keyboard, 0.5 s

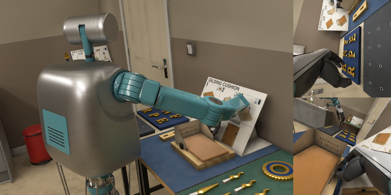R 246 659 1286, -35 93 -10, -39 -5 92, 8, tips 16 29 124, 15 61 126, 7 45 63. L -160 584 1683, 12 86 49, -98 4 18, 50, tips 15 -14 125, 21 -79 126, 4 -79 126. Base. Camera 1519, -4 32 95, 99 11 0

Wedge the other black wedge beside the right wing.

R> a1 f2 s3 i9 e1 j5 x8 thumb 1 6 -2 index 1 -6 -1 middle 0 0 -1
